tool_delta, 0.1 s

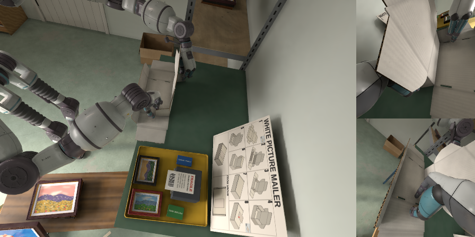R -19 808 505, 22 97 -14, 37 5 93, 19, tips 21 31 153, 22 86 155, 9 54 93. L 131 802 746, -6 100 -4, -52 0 85, 0, tips 20 -48 152, 25 -63 155, 9 -56 78. Base. Camera 1692, 11 86 50, 99 -12 0

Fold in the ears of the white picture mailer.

R485499507499501496495t500504500i500496500m500500500 L500500501500500500501t509465483i508537480m500500500 B500500500
